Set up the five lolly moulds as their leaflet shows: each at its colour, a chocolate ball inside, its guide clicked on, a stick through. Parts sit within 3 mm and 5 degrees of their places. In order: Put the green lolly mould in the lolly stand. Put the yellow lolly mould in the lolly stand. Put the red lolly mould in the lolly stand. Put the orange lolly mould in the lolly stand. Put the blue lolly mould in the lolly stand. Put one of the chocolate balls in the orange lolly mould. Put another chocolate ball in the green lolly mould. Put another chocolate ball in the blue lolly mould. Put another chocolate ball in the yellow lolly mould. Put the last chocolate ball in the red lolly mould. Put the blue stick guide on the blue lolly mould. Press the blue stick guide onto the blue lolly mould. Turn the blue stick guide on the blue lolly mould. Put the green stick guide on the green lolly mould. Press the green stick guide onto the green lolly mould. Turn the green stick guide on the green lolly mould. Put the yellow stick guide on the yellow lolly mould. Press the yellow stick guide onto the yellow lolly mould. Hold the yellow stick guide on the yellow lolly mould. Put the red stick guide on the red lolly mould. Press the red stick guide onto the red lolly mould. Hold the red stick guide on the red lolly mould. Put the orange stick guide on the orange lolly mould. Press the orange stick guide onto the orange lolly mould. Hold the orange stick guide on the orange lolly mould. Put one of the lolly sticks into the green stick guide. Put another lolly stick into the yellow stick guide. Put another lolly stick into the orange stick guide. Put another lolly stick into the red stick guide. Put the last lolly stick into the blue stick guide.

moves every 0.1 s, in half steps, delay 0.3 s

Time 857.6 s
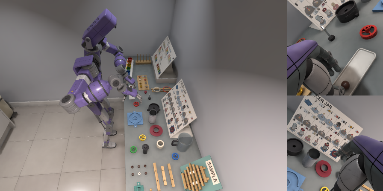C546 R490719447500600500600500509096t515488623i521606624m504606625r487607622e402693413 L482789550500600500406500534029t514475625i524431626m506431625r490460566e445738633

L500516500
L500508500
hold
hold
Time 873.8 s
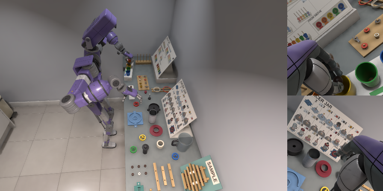C546 R490719447500600500600500509096t515488623i521606624m504606625r487607622e402693413 L474773633500600500400500500011t515468624i524443625m507440626r490459559e394682663

hold
hold
Lt500497500i500501500m500502499
Lt501500500i500501500m500501500
Lt500501500i500499500m500499500
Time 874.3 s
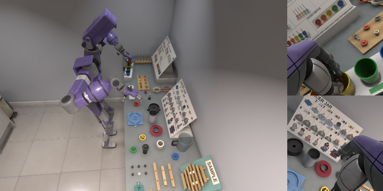C546 R490719447500600500600500509096t515488623i521606624m504606625r487607622e402693413 L473774633500600500400500500011t515468624i524443625m507440626r490459559e395683663

Lt500501500i500498500m500498500
Lt500502500i500497500m500497500
Lt500503500i500497500m500497500
Lt500506500i500491500m500492500r500501503
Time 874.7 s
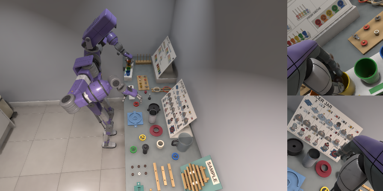C546 R490719447500600500600500509096t515488623i521606624m504606625r487607622e402693413 L473774633500600500400500500013t516470625i524442625m507440626r490459559e395683663

Lt499504500m500494500r500501505
Li499494500r500501505
Lr500500504
hold
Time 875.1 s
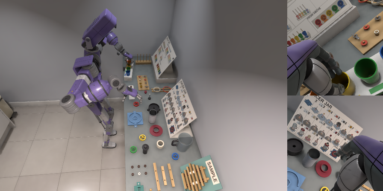C546 R490719447500600500600500509096t515488623i521606624m504606625r487607622e402693413 L473774633500600500400500500022t516473625i524437625m507435626r490459559e395683663

hold
L502490498m499500499r500500501
L507472493
L519466474
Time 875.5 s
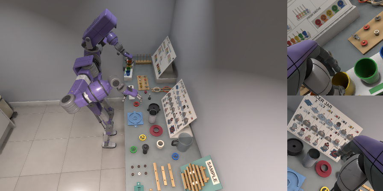C546 R490719447500600500600500509096t515488623i521606624m504606625r487607622e402693413 L473774633500600500400500500029t515476625i524431625m507431626r490460565e395683663

L536476447500502500500
L550492425500504500500
L555506413500504500500
L549514409500504500500
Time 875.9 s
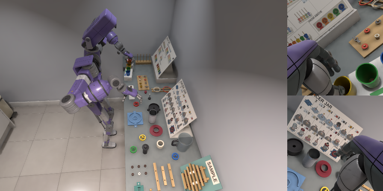C546 R490719447500600500600500509096t515488623i521606624m504606625r487607622e402693413 L475770631500600500400500499029t515476625i523431625m506431625r490460566e395682663

L542520406
L532524401500504498500e586578481
L520528398e583574472
L508526400500504500500
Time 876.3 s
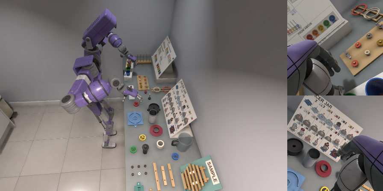C546 R490719447500600500600500509096t515488623i521606624m504606625r487607622e402693413 L485771615499600500400499502029t515476625i523431625m506431625r490460566e408696664

L494524397500504500500
L482524398
L476518399500504500500
L473518409e550562447
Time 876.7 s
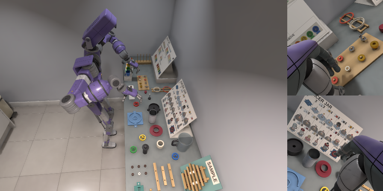C546 R490719447500600500600500509096t515488623i521606624m504606625r487607622e402693413 L489775594500600500400500504029t515476625i523431625m506431625r490460566e425712658

L475522427e537550453
L479526446500502500500
L487530467
L493526485500502500500
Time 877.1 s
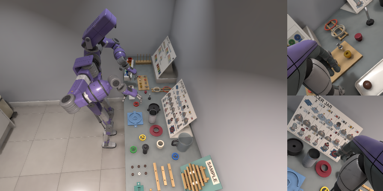C546 R490719447500600500600500509096t515488623i521606624m504606625r487607622e402693413 L485780574500600500400500507029t515476625i523431625m506431625r490460566e436726648

L497516494
hold
hold
hold
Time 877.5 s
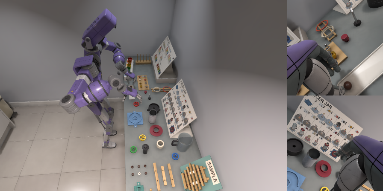C546 R490719447500600500600500509096t515488623i521606624m504606625r487607622e402693413 L482785566500600500400500508029t515476625i523431625m506431625r490460566e439733642

L504516502
L506532503
L504542502
L500538500
L500530500
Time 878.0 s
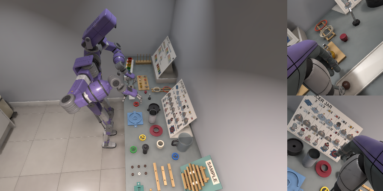C546 R490719447500600500600500509096t515488623i521606624m504606625r487607622e402693413 L482787566500600500400500508029t515476625i523431625m506431625r490460566e438733642

L500522500
L500510498
hold
L500500500
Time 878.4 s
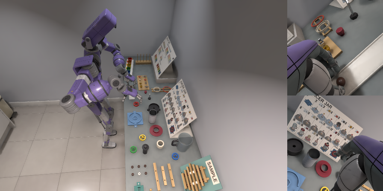C546 R490719447500600500600500509096t515488623i521606624m504606625r487607622e402693413 L482794566500600500400500508029t515476625i523431625m506431625r490460566e436736641

hold
Lt500496500i500502500m500502500
L500500500t500494500i500505500m500504500
Lt500494499m500504500
Lt500495500i500505500m500504500
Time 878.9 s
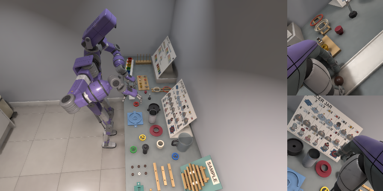C546 R490719447500600500600500509096t515488623i521606624m504606625r487607622e402693413 L482796566500600500400500508029t515475625i523431625m506431625r490460566e436736641

Lt500496500i500505500m500504500
Lt500496500i500505500m500504500
Lt500495500i500505500m500504500
Lt500500499i500500499m500504501
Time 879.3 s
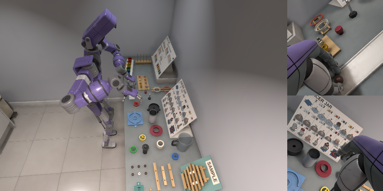C546 R490719447500600500600500509096t515488623i521606624m504606625r487607622e402693413 L482796566500600500400500508016t515468624i524437625m506436625r490460566e436736641

Li500499499m500504500
Lt501496499i500503499m500500499
Lt501491499i499505500m500500499r500500498
Lt500492499r500500497
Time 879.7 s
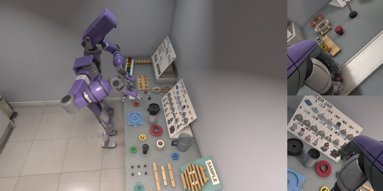C546 R490719447500600500600500509096t515488623i521606624m504606625r487607622e402693413 L482796566500600500400500508012t515468625i524439625m506441626r490460566e436736641

Lm500502499
L500496500t501495499r500500497
L500488500
L500478500r500499498
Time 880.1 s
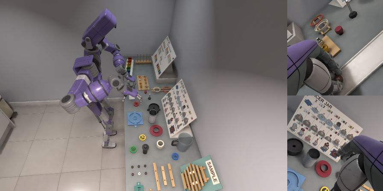C546 R490719447500600500600500509096t515488623i521606624m504606625r487607622e402693413 L482795566500600500400500508010t514466625i524440626m506440625r490460564e436736641

L500472500e510488505
L500480500t501494498
Lr500500499
L500500500i500505498
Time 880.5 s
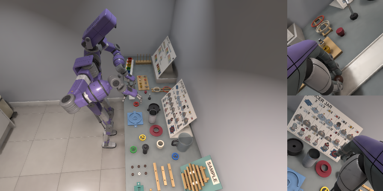C546 R490719447500600500600500509096t515488623i521606624m504606625r487607622e402693413 L482793566500600500400500508010t515466625i524440626m506441625r490459561e436736641

hold
L502494502
L503472508
L506448523500498500500
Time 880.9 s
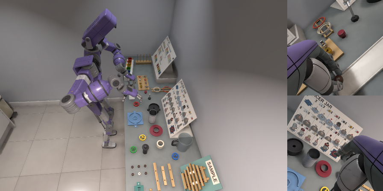C546 R490719447500600500600500509096t515488623i521606624m504606625r487607622e402693413 L482791566500600500400500508010t515466625i524441626m506441625r490459560e437734641

L513442554500496500500r500499499
L520450584500494500500
L524464605500494500500
L523478611500494500500e442418558
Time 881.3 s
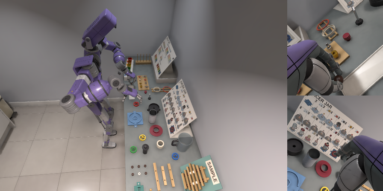C546 R490719447500600500600500509096t515488623i521606624m504606625r487607622e402693413 L483784569500600500400500507010t514466624i525441625m506441625r490459560e438732643

L520482617500494500500
L514482618500494500500
L504482615500494500500
L496480614500494500500
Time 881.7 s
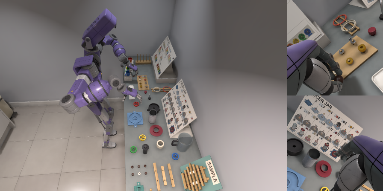C546 R490719447500600500600500509096t515488623i521606624m504606625r487607622e402693413 L488777590500600500400500503010t514466624i525441625m506441625r490458559e428717655

L488480615500494500500
L480480617500494500500
L475482612
L469484611500496500500
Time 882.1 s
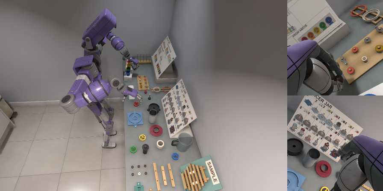C546 R490719447500600500600500509096t515488623i521606624m504606625r487607622e402693413 L489773614500600500400500499010t514466624i525441625m506441625r490458559e414702663

L465488611500494500500
L463492611502494500500
L463498603502494500500e465462490
L464504595t502494499i498505499m500501500e475470491
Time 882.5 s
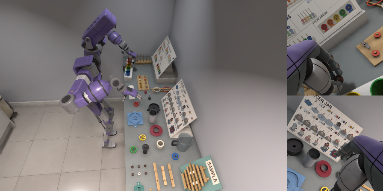C546 R490719447500600500600500509096t515488623i521606624m504606625r487607622e402693413 L483770638500600500400500496010t514466624i525441625m506441625r490458559e400687664

L473512572500496500500e490482495
L478518556e500490498
L487524533500498500500e502504502
L492526519e506510503
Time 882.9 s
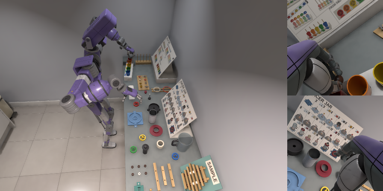C546 R490719447500600500600500509096t515488623i521606624m504606625r487607622e402693413 L476770658500600500400500492010t515466625i524441626m506441625r490458559e392679662

L497516508
hold
hold
hold
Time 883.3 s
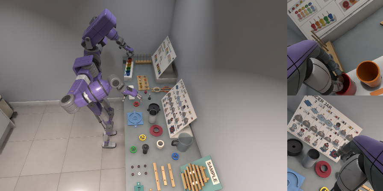C546 R490719447500600500600500509096t515488623i521606624m504606625r487607622e402693413 L474774664500600500400500491010t515466625i524441626m506441625r490458559e392678662

hold
Rr500499500
Ri501500500m501500500r500480501
Ri502500500m502500500r501448487
Ri502500500r502439457
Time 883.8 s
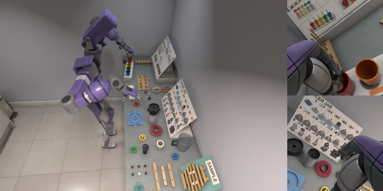C546 R490719447500600500600500509096t515488623i521606624m504606625r487607622e402693413 L474775664500600500400500491010t515466625i524441626m506441625r490458559e392679662

Rr502461448
Rr502488463
Rr501498488
Rr500500495
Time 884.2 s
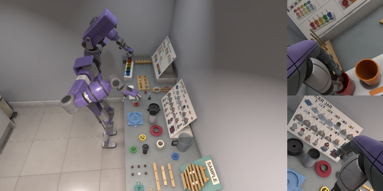C546 R490719447500600500600500509096t515488623i523605624m506606625r489544592e402693413 L474774664500600500400500491010t515466625i524441626m506441625r490458559e393679662

R502502498t500503501i500494501m500497500 Lt501495499i500504499
R511516487500506500500t500508501i500489501m500492500 Lt500498500i500501500m500501500
R523534472500510500500t500512501i500486501m500488500 L500496500t500501500i500499500m500499500
R537554455500516500500t500512500i501488500m500488500 L500476496t500501500i499499500m500498500
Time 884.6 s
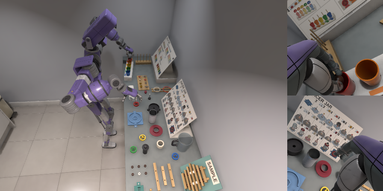C546 R490719447500600500600500509096t515488623i523605624m506606625r490540567e402693413 L474775664500600500400500491010t515466625i524441626m506441625r490458559e393679662

R548566445500518500500t500511500i501490500m500488500 L501452492500502500500t500502500i499498500m500497500
R553572437500520500500t500506500i500496500m500490500 L500426480500506500500t500505500i500495500m500495500r500501502
R557576431500522500500t500506500i500497500m500495500 L499408466500508500500t500507499i500493499m500493500r500501504
R557574431500524498500t500504500m501500500 L498398456500510500500m500495500r500501505e466446476
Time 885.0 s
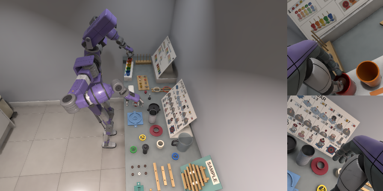C546 R496727441500600500600500501074t515502624i524588626m506592625r490540566e403692413 L474771664500600500400500491012t515467625i523440626m506439625r490458559e392678662

R555570433498522498500t500514499i499494499m500496499r500500498 L497396451498510502500m500498500r500501504e462452476
R550558441498520498500t500503500i500499500m500498500r500500499 L497394449498510500500r500501503
R541548450498516500500t500498500i500501500r500500501 L499392450498510500500t501500500
R525530470500510500500r500500501 L499396452500510500500
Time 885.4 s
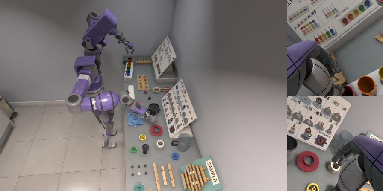C546 R507742427499600501599501486061t515509624i524584626m506586625r490540566e409691412 L474753657500600501400500497026t514474624i523433625m506433625r490459564e387667658

L499400454500510500500
L498410460498510500500
R498498500 L499428466498508502500
L500458480
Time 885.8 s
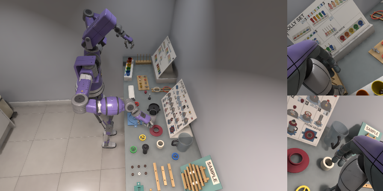C546 R514750419499600500597501477058t515511624i524583625m506584625r490540566e417690412 L473731647500600501400500504026t515474624i523432625m506433625r490460566e379659653

L501486492500502500500
hold
hold
hold
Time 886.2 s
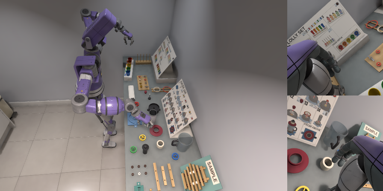C546 R514750418500600500597500476059t515510624i524583625m506584625r490540566e417690412 L473719641500600500400500508026t515474624i523432625m506433625r490460566e376657651

hold
B503498500
B513492500
B526483500
B539475500
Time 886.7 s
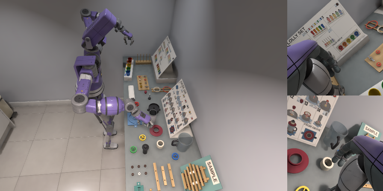C546 R514750418500600500597500476059t515510624i524583625m506584625r490540566e417690412 L473719641500600500400500508026t515474624i523432625m506433625r490460566e376657651

B547470500
R506504497500500500500 B550468500
B548469500
B541474500
